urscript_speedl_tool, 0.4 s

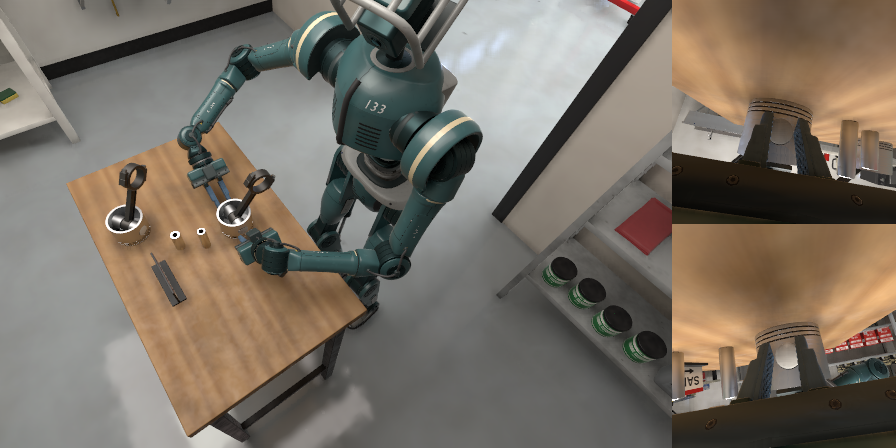R -267 979 691, 47 60 -64, 81 0 59, 25. L -183 979 575, -47 60 64, -81 0 -59, 24. Base. Camera 1876, 6 84 54, 100 -7 0

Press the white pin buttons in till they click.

speedl(in_tool([0.000, 0.000, 0.000, 0.00, 0.00, 0.00]), a=5) # right
rq_move(255) # right
speedl(in_tool([0.000, 0.000, 0.000, 0.00, 0.00, 0.00]), a=5) # left
rq_move(254) # left
set_base([0.000, 0.000, 0.000])
